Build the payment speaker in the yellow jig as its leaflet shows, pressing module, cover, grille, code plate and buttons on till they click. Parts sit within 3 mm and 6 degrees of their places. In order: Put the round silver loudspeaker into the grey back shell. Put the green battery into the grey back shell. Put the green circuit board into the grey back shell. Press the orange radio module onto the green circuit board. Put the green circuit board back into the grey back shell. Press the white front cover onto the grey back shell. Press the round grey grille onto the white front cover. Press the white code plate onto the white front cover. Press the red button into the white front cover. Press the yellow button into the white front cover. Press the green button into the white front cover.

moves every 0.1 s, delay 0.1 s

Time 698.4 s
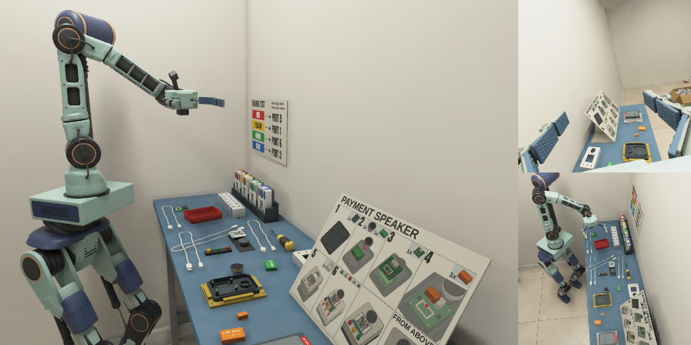C513 R454510534558507419419501441138e346460556

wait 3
Re502500496
hold
Re503500495
hold
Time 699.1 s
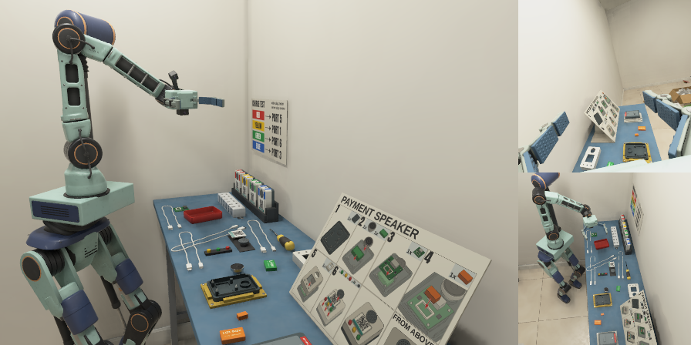C513 R454510534558508419419501441138e347460555

hold
Re502500496
R500499500
hold
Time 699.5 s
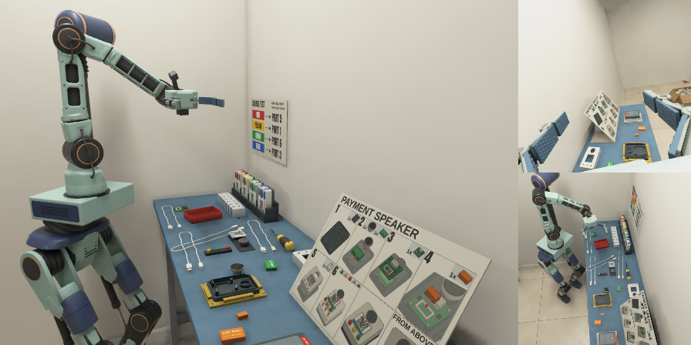C513 R454510534558508419419501442138e348460554

hold
hold
hold
B501498500
B502494500
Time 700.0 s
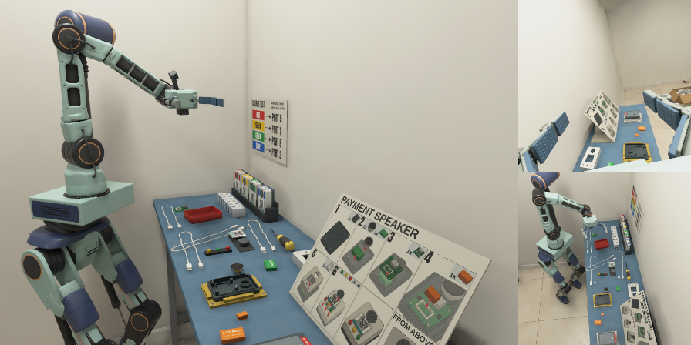C513 R454510534558508419419501442138e348460553

B503489500
B504486500
B505482500
B506479500
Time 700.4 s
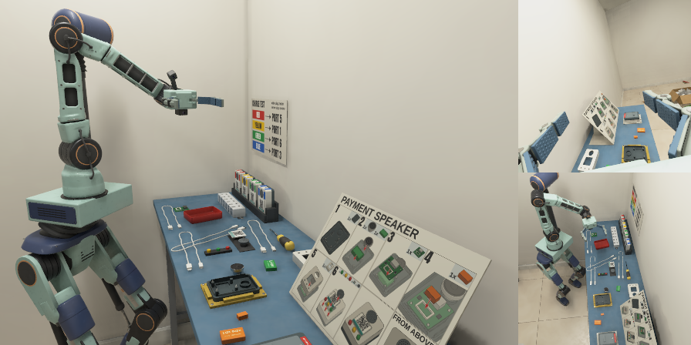C513 R454510529558508419419501442138e348460549

B507475500
B508473500
B508470500
B509467500
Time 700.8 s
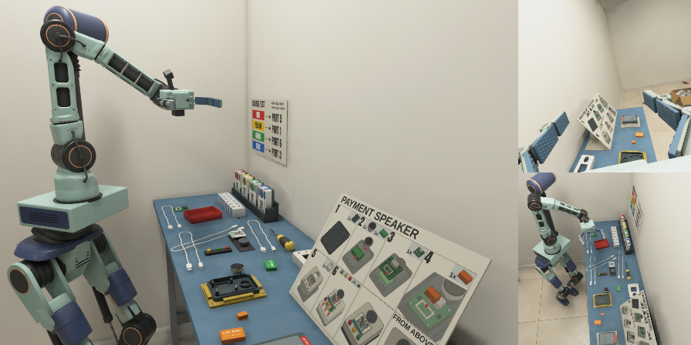C513 R454510519558508419419501442138e347460538

B510465500
B510464500
B510463500
B511463500
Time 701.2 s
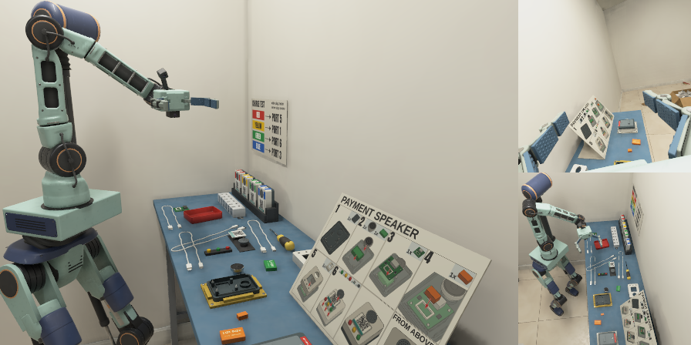C513 R453510503558508419419501442138e347460522

B511462500
B511462501
B510462501
B510464500
